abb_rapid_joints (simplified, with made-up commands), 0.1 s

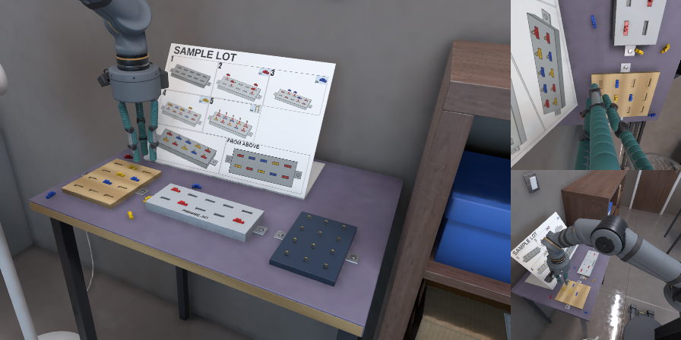R joints -6 9 62 62 -17 63 28, 707 -15 54, 3 0 -100, -75 -66 -3, 26. Torso joints 773. Base. Camera 88 -580 441, 81 37 -46, 43 -90 4
MoveAbsJ [-5.6,9.4,62.4,62.2,-16.6,62.7,27.6], v10, fine, tool0;
g_MoveTo 25.6;
Set_torso [772.5];
Set_base [0.0,0.0,0.0];

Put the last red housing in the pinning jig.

MoveAbsJ [-7.0,5.4,66.4,53.0,-18.1,67.6,26.8], v400, fine, tool0;
Set_base [0.0,0.2,0.0];
